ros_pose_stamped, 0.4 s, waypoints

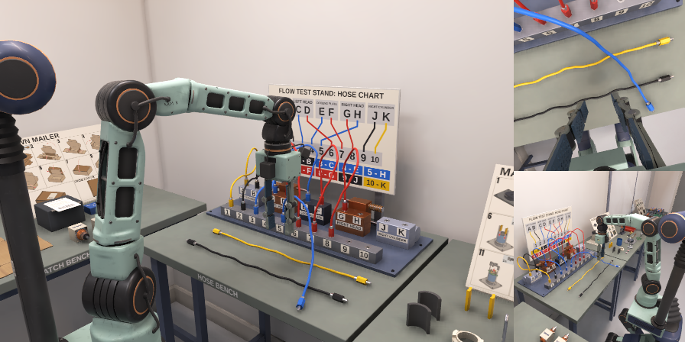R 432 -78 137, -1 -1 -100, 1 -100 1, 47. Base. Camera -341 -709 572, 71 64 -29, 66 -75 -4
pose: {position: {x: 0.4324, y: -0.0784, z: 0.1366}, orientation: {x: 1.000, y: 0.004, z: -0.007, w: 0.004}}
gripper: {position: 0.0466}
base: {forward: 0.0000, left: 0.0000, turn_left: 0.000}

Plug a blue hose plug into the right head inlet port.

pose: {position: {x: 0.3668, y: -0.1710, z: 0.1126}, orientation: {x: 0.970, y: 0.112, z: -0.214, w: 0.027}}
gripper: {position: 0.0472}
base: {forward: 0.0000, left: -0.0001, turn_left: 0.000}
